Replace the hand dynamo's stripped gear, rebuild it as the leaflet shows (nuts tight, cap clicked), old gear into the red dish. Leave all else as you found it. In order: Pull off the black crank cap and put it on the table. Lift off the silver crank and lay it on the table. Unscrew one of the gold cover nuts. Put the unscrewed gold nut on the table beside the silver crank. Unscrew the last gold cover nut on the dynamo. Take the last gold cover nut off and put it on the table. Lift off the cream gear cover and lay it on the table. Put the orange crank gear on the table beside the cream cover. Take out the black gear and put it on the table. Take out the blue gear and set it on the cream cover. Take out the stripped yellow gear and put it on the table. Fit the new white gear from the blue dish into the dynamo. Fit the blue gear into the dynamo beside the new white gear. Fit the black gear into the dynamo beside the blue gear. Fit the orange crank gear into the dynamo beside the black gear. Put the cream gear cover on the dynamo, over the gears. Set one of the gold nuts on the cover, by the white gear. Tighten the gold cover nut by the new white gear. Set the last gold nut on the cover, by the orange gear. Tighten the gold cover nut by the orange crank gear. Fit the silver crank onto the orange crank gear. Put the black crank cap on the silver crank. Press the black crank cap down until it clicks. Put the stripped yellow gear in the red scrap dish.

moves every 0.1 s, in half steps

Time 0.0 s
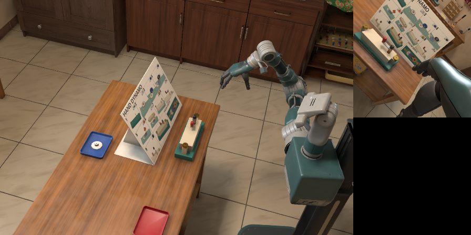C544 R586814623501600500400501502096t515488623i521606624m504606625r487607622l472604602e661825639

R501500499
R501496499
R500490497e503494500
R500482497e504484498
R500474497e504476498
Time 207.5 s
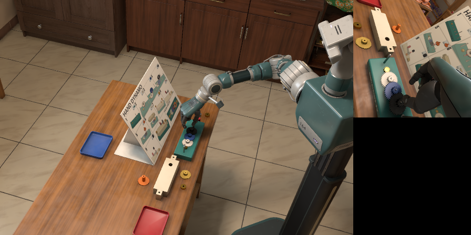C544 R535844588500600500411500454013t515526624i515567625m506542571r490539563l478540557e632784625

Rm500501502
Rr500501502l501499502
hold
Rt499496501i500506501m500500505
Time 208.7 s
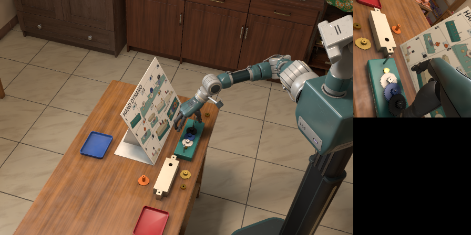C544 R535844588500600500411500454096t515488623i523603625m506605625r490540566l479539560e632784625

hold
R498500493t500507502i500497501m500497500
R485500475t500513502i500491501m500492500
R467500453t500516501i500489500m500488500
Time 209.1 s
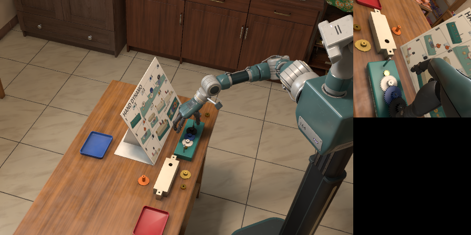C544 R533844584500600500411500454087t515497625i523597626m506601625r490540566l479539560e631784624

R449498434i500491499m500488500
R439500422t500509499i500491499m500488500
R436500413t500510500i500488500m500488500
R436500413t500514500i500487500m500488500
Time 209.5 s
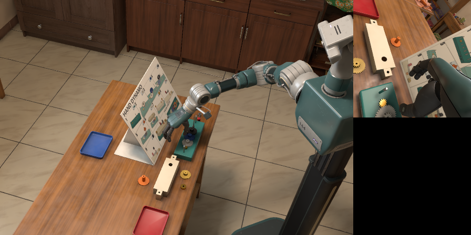C544 R520844568501600500412501453059t515510624i523584625m506585625r490540566l479539560e615790620

R437500415t500513500i500488500m500488500
R437500415t500510500i500488500m500488500
R437498412499502501500t500509500i500489500m500488500
R437498412t500500499i500499500m500499500
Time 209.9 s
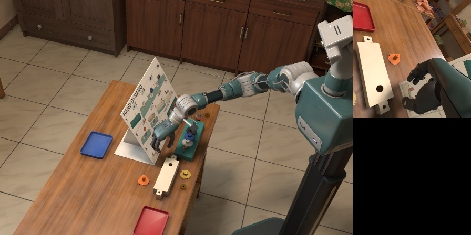C544 R506845550501600500411501454031t515524625i523569625m506570626r490540566l479539560e598798608

R439502413t500506499i500497500m500497499r500500497l500500498
R439506416t500502500i500497500m500496500r499500500l500499500
R442522422m500495500r500500501l500500501
R448538430t500499500i500499500m500499500l500500501
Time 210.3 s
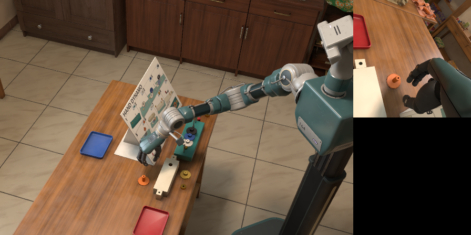C544 R494847535501600500411501454027t515526624i523567625m506568625r490540566l479539559e584803591

R460544444t500505499i500497499m500498499r500500499l500501499
R473538459t500501500i500499500m500499500r499500500l500500499
R489524479t500505499i500498499m500497499r500500499l500500499
Rt500505499i500498500m500497499r500500497l501500497
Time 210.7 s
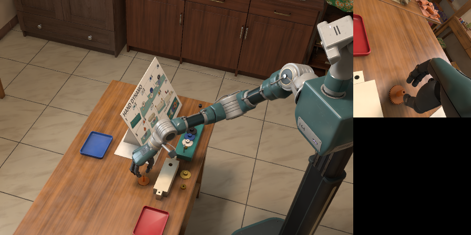C544 R488855525501600500411501454021t515529623i523565625m506565625r490540565l478539559e579806581

R503498500t500499501i500501501m500501501r500500501l501500501
Rm500502501
Rt500496501i500502500r500500502l500500502
hold
R504508498
